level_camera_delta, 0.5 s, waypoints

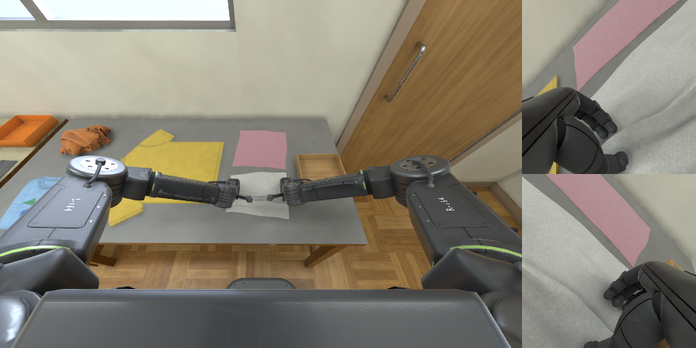R 95 653 367, 0 100 1, 0 -1 100, 49, tips 12 8 104, 18 70 105, 3 70 105, -11 70 102, -24 72 92. L -103 654 362, 0 100 2, 0 2 -100, 24, tips 13 -23 104, 17 -59 105, 4 -61 105, -11 -55 102, -23 -56 92. Base. Head 0 54. Camera 1446, 0 81 58, 100 0 0

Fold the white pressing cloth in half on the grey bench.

R500503500502500500475t501518498i500490499m500494499r500494500l501494500 L500502499501500500505t500505501i500498500m500501501r500495500l500495500 B500500500
